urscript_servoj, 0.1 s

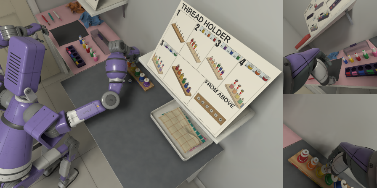R joints 135 36 -59 71 -129 92 -139, 736 -262 100, 3 -2 -100, 96 -28 4, 13, tips 15 33 125, 21 60 125, 4 60 125, -13 55 122. L joints 155 67 -63 128 73 -97 59, 519 245 202, 34 3 -94, -94 -8 -34, 40, tips 15 -19 124, 21 -74 126, 4 -74 125, -13 -74 122. Torso joints 130. Base. Camera -9 -814 1081, 47 31 -83, 55 -84 0
servoj([2.3633, 0.6289, -1.0365, 1.2418, -2.2447, 1.6079, -2.4303]) # right
rq_move(221) # right
set_thumb([0.015, 0.033, 0.125]) # right
set_index([0.021, 0.060, 0.125]) # right
set_middle([0.004, 0.060, 0.125]) # right
set_ring([-0.013, 0.055, 0.122]) # right
servoj([2.7027, 1.1754, -1.0937, 2.2296, 1.2805, -1.6865, 1.0367]) # left
rq_move(149) # left
set_thumb([0.015, -0.019, 0.124]) # left
set_index([0.021, -0.074, 0.126]) # left
set_middle([0.004, -0.074, 0.125]) # left
set_ring([-0.013, -0.074, 0.122]) # left
set_torso([0.130])
set_base([0.000, 0.000, 0.0000])

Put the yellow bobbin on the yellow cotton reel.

servoj([2.3582, 0.6345, -1.0364, 1.2510, -2.2444, 1.6071, -2.4263]) # right
rq_move(255) # right
set_thumb([0.015, 0.041, 0.122]) # right
set_index([0.021, 0.056, 0.124]) # right
set_middle([0.004, 0.056, 0.124]) # right
set_ring([-0.013, 0.056, 0.122]) # right
set_thumb([0.015, -0.020, 0.124]) # left
set_index([0.021, -0.073, 0.125]) # left
set_base([0.000, 0.000, -0.0001])
